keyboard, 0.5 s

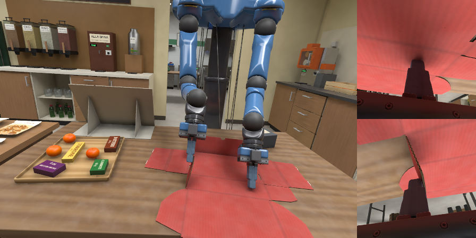R 59 332 561, -8 85 -53, 99 0 -14, 0. L 278 403 532, -7 85 -53, 99 0 -14, 0. Base. Camera 424, 2 32 95, 100 -6 0

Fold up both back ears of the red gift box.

R> d36 f39 s6 L> d16 r33 s3
